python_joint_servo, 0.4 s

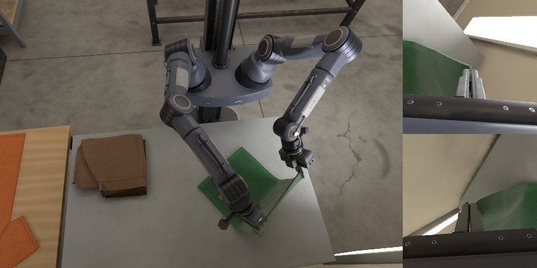R joints 0 73 45 38 -51 49 -107, 770 5 1045, 48 42 -77, -58 -50 -64, 3. L joints 3 40 23 97 -87 61 16, 590 215 1045, 49 41 -77, 58 50 64, 3. Torso joints 590. Base. Camera 856 -237 1998, -44 9 -89, 11 99 4
right.servo_j([0.004, 1.282, 0.777, 0.666, -0.884, 0.860, -1.863])
right.gripper.move(0.003)
left.servo_j([0.052, 0.701, 0.404, 1.693, -1.519, 1.072, 0.282])
left.gripper.move(0.003)
torso.move(0.590)
base.move(0.000, 0.000, 0.000)

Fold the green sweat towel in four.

right.servo_j([0.015, 1.271, 0.772, 0.693, -0.889, 0.841, -1.849])
right.gripper.move(0.001)
left.servo_j([0.051, 0.700, 0.401, 1.702, -1.525, 1.074, 0.290])
left.gripper.move(0.002)
